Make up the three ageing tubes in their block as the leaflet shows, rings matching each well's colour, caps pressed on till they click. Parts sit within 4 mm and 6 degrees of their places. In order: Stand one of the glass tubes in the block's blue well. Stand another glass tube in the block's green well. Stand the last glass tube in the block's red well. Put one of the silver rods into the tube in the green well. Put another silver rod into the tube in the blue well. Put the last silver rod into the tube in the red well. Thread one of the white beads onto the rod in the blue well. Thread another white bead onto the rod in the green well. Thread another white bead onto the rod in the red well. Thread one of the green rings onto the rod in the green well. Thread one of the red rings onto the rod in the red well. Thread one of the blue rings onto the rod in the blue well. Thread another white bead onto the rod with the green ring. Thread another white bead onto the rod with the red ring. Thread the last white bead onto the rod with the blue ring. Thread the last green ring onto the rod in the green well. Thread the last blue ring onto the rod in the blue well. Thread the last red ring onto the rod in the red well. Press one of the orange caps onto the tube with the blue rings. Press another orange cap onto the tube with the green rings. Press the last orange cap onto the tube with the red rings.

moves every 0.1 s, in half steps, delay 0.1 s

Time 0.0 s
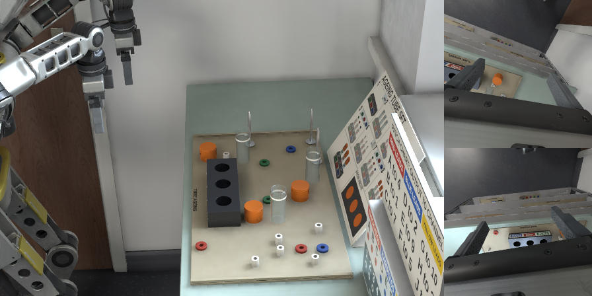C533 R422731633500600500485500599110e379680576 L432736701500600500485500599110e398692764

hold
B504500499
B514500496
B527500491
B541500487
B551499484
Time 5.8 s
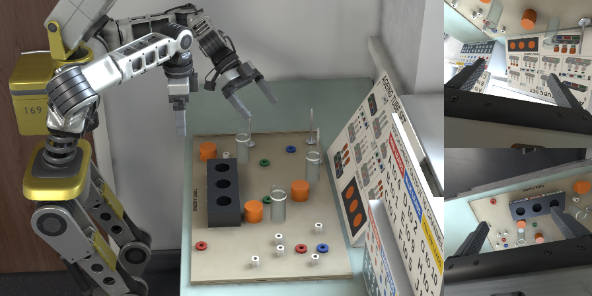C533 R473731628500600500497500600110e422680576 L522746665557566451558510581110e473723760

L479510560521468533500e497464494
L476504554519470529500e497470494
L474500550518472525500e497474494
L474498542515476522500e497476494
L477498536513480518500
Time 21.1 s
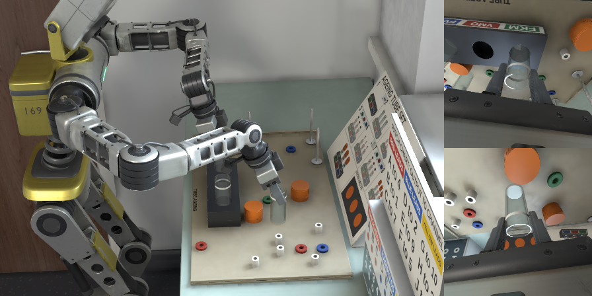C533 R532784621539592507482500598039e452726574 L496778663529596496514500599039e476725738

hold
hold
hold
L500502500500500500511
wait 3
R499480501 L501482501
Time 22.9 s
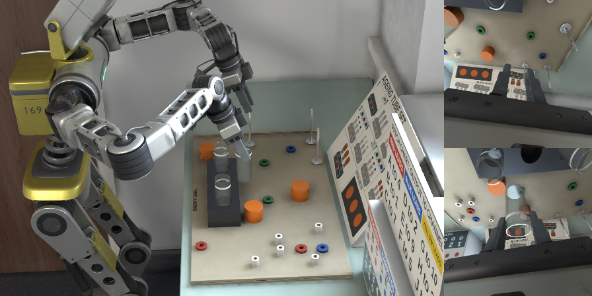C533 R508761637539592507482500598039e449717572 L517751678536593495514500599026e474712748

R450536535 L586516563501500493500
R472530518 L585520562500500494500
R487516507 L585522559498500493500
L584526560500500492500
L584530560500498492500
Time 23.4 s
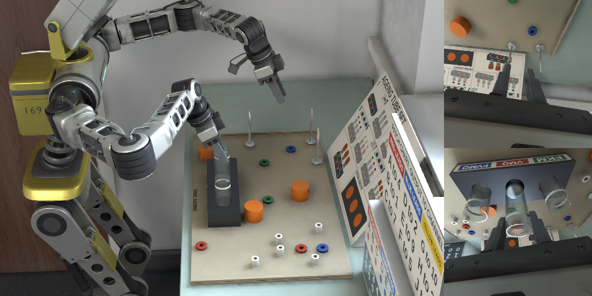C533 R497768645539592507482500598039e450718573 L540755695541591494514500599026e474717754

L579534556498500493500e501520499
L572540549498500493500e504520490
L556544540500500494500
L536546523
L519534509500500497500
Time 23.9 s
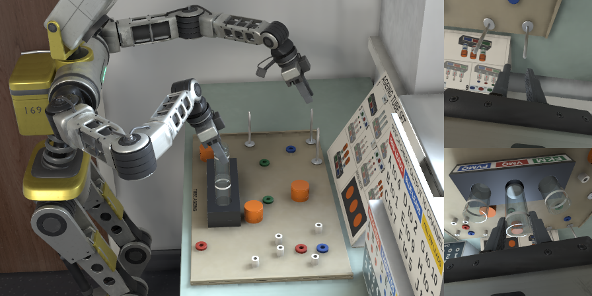C533 R497768645539592507482500598039e450718573 L560765709546588494514500599026e475723753

L506516503
hold
hold
hold
hold
R501514501 L499510501
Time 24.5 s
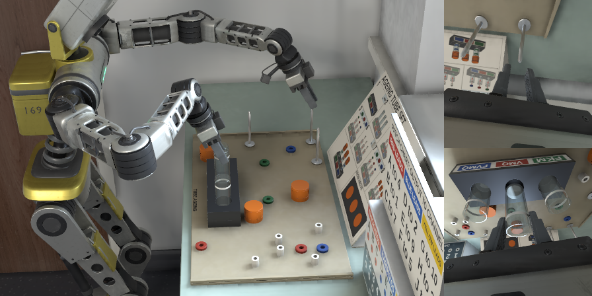C533 R497768645539592507482500598039e450718573 L562769710547588494514500599026e475726752

R501530501 L496522502
R499540501 L497530500
R499540501 L500528500500500500492
R500532500 L500522500
R500520500 L500516500
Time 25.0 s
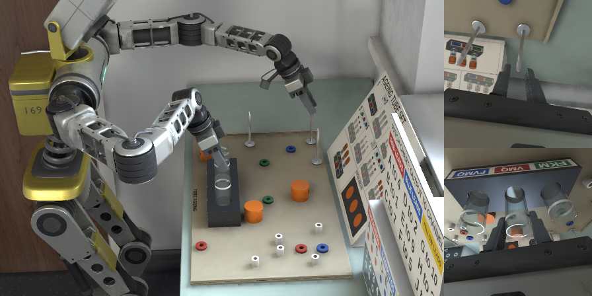C533 R497776645539592507482500598039e451722573 L562774711547588494514500599025e475728753

hold
R500502500
hold
L500500500500500500482
hold
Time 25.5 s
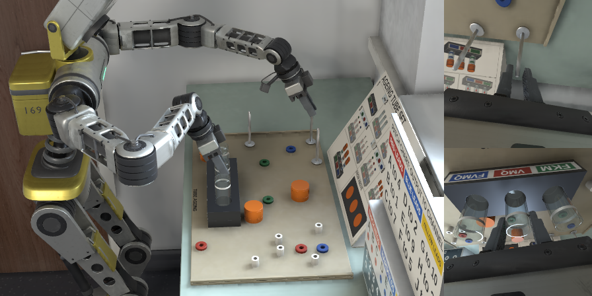C533 R497778645539592507482500598039e451723573 L562776711548588494514500599018e475729753

hold
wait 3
R500502500501500501511
hold
hold
hold
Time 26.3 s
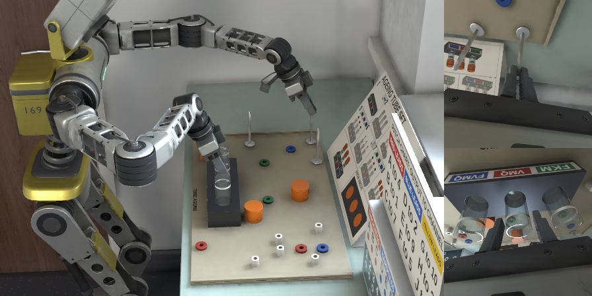C533 R497778645538592508482499598050e451723573 L562776711547588494514500599007e475729753

R504482498 L490488493
R514452500499500499500 L473466479
R533430501500500494500 L454448464
R555424503501500490500e510466512 L438444455e492464520
R578432502503500489476 L428446448e496460513
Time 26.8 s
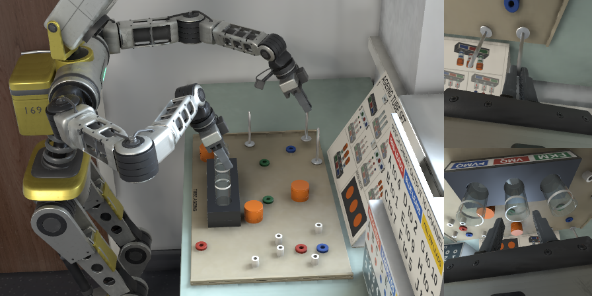C533 R500770645540591507482500598050e451720574 L556770707548588494513500599007e475726756

R593444503503500489500 L424448447
R600458502503500489500 L424450444
R605466503501500487500 L424450444
R605474503502500486500e531490535 L422452443
R602480503502500486500 L422454443
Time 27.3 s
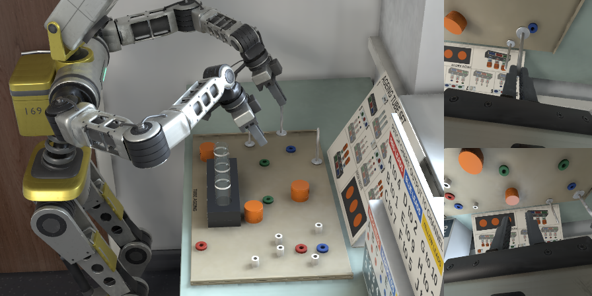C533 R525756646549587509482500598026e458715581 L536756692548588494513500599007e474717757

R585492501500500489500 L422456443
R562508501501500493500 L421458441
R538514500501500496500 L421458441
L421460441e496466458
R503502500 L419470443e495468456
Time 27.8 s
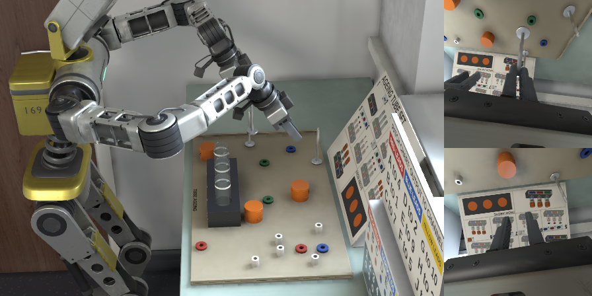C533 R544755646555583511482499598026e464716588 L515745677548588494513500599007e473710750

L422478445e495474453
L435494452e496488460
L455514466e498498470
L476520482
L491512495
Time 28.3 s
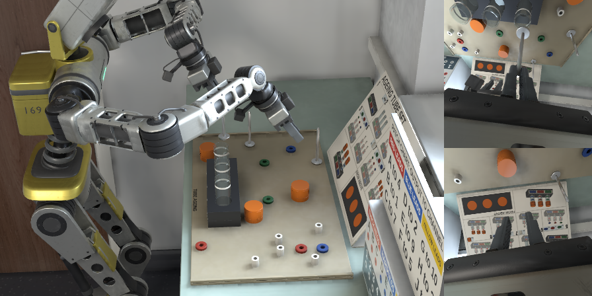C533 R545755646555583510482500598026e464716588 L497741664548588494513500599007e472704739

hold
L500500500
hold
L500508500
L499522501
L500544503
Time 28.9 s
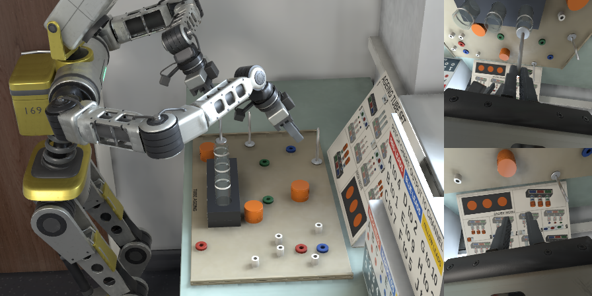C533 R545755646555583510482500598026e464716588 L496743663548588494513500599007e472705738

L500568503
L500588500
L500598500
L499584499e507538501
L497554500
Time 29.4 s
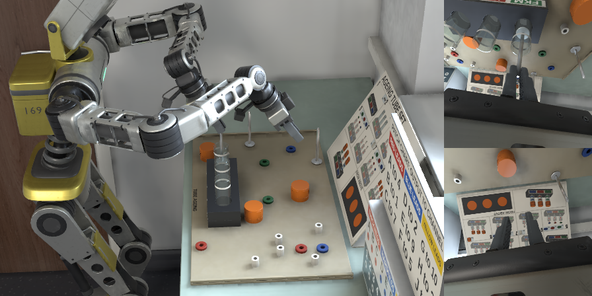C533 R545755646555583510482500598026e464716588 L496763664548588494513500599007e475715739

L497524500
hold
hold
L501502501500500500513
hold
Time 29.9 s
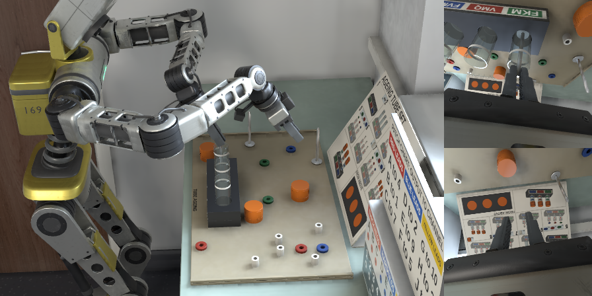C533 R545755646555583510482500598026e464716588 L496770664548588494513500599007e475718739

hold
hold
R502500504 L500492500
R515506528 L503464506
R528514557 L509436517500502503500
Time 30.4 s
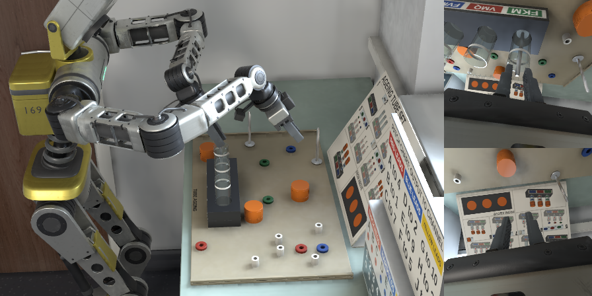C533 R545755647555583510482500598026e465716589 L496769664548588494514500599020e475718739

R539520578 L522438546500506506500
R543520588 L534458577500508506506
R546522591 L541488594500510506500e488500596
R545524589 L543510599502510507500e483510599
R542526584 L546520599503510506500
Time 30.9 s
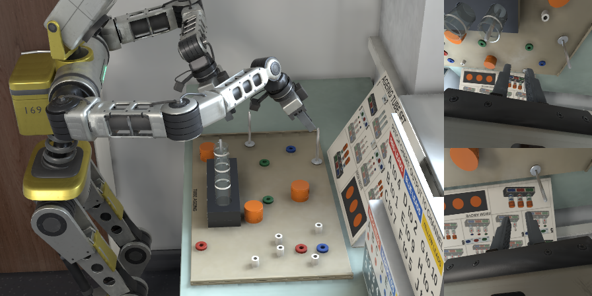C533 R556761669555583510482500598026e475718608 L504758681543590491520500598026e474714755

R537530577 L546522599503510506500
R528534557 L543524597503508506500
R519532535 L539528587500508506500
R510520515 L530534564
L519536541501502501500
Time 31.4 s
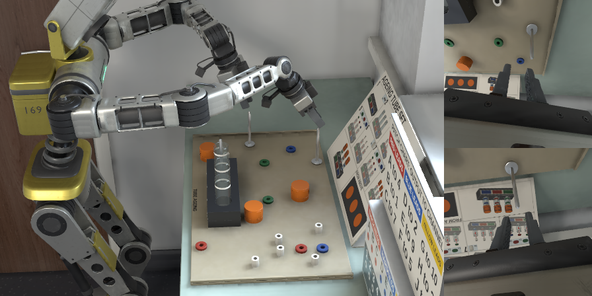C533 R563769684555583510482500598026e478723631 L515765706538592489528500596026e467720777

L508524518
hold
L500500500
hold
R500502500
R500520500
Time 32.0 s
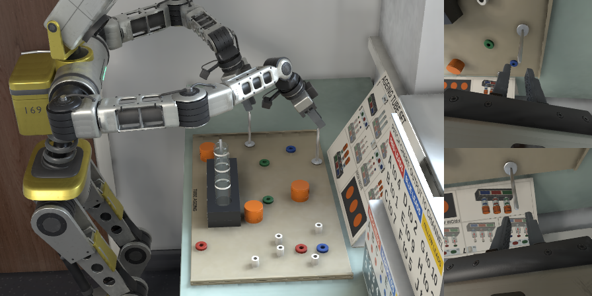C533 R564769684555583510482500598026e479723631 L517769710537592489529500596026e465723780

R499536501500500500492
R499536501
R499524501
R500512500
hold
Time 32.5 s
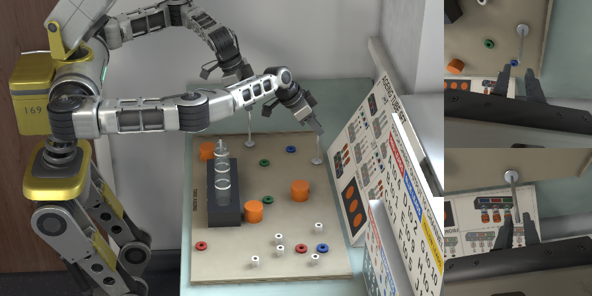C533 R563776685555583511482499598018e479726631 L517769709537592489529500596026e465723780

hold
R500500500500500500482
hold
hold
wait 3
R477484481
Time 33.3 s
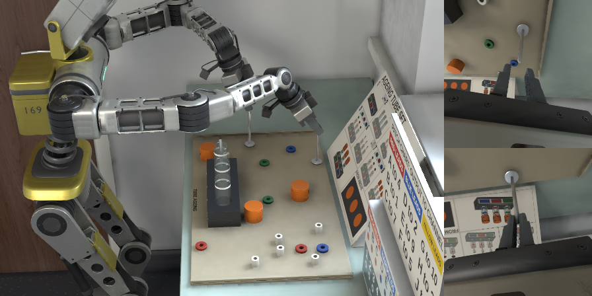C533 R563776685555583510482500598007e479727631 L517769709537592489529500596026e465723780

R452468457
R433456439
R425452434
R423450433
R425450434
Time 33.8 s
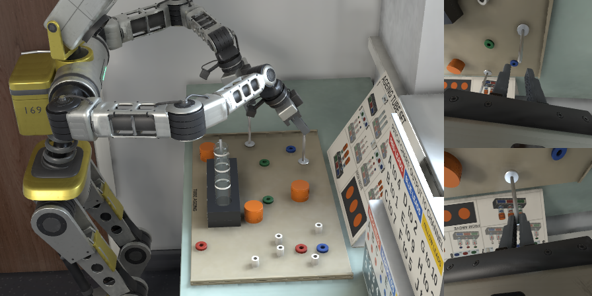C533 R551768674556582510482500598007e476720611 L517769709537592489529500596026e465723780

R425450434
R423448433
R423448433
R423450433
R423452433
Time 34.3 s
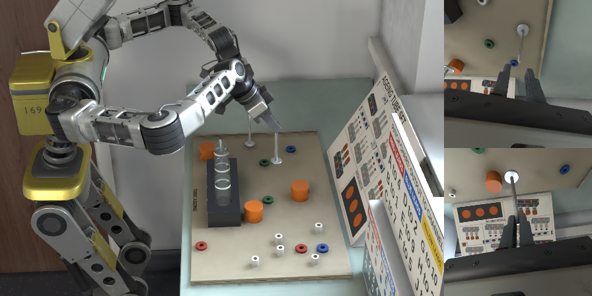C533 R531755656556582511482500598007e463714588 L517769709537592489529500596026e465723780

R422452431
R422454431
R422458431
R422468431
R426478435
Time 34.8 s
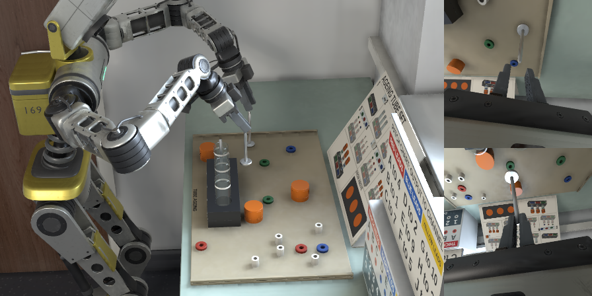C533 R510743638556582510482500598007e445713570 L517769709537592489529500596026e465723780

R442498451
R461516468
R481516485
hold
hold
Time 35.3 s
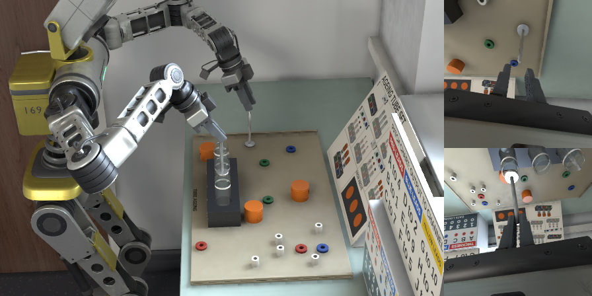C533 R497742626556582510482500598007e430717561 L517769709537592489529500596026e465723780

hold
R501514499 L499508501
R501532499 L499518501
R500558500 L499524501e497504506
R500578500 L499524501
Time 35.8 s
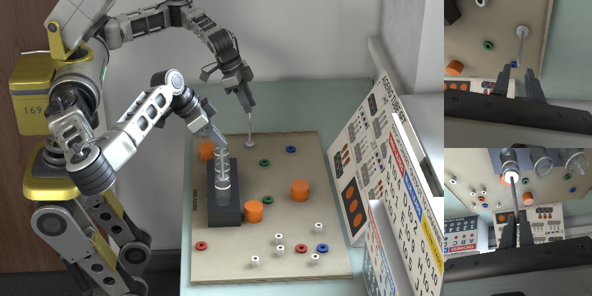C533 R497747626556582510482500598007e429718561 L516772710537592489529500596026e465724781

R500592500 L499522501
R499594501 L500518500500500500492
R497570500 L500512500
R497538500 L500508500
R497516500
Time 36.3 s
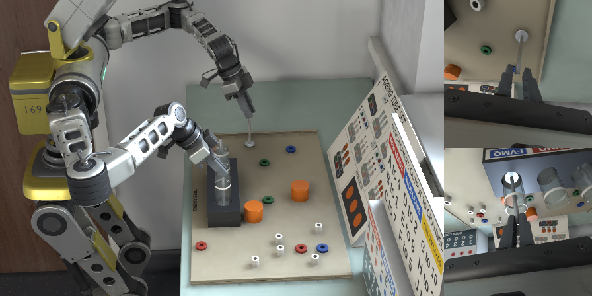C533 R497769626556582510482500598007e427724560 L516776710538592489529500596018e465726781

R500504500 L500502500
hold
L500500500500500500482
L500500500
hold
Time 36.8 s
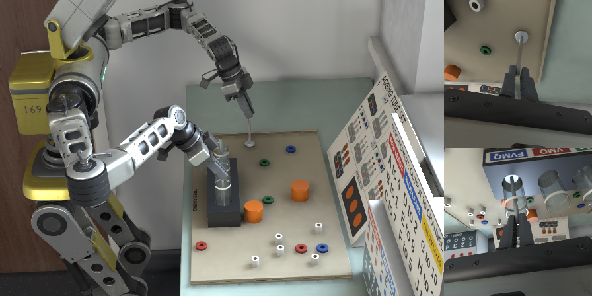C533 R497770626556582510482500598007e427725560 L516777710538592489529500596007e465726781

hold
hold
hold
R500502500500500500513
hold
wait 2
